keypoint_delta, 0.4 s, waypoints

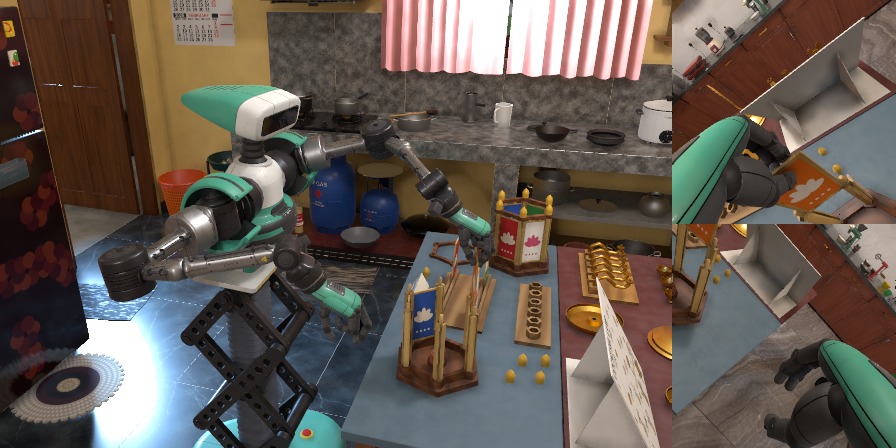R 3 700 1028, 0 100 0, 100 0 -5, 34, tips 15 22 124, 24 71 125, 6 71 125, -10 40 66, -21 39 60. L 333 687 1322, 6 100 -3, -96 7 26, 0, tips 16 -44 123, 21 -59 125, 4 -57 123, -10 -40 66, -22 -39 59. Base. Camera 1031, -1 40 92, 100 2 0

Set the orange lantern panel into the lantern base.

R500500500496500501505500500t500500500i500500500r500500500l501500499 L500603502501499499501499498t499490496i500504499m500504498r500499500l500501500 B500500500
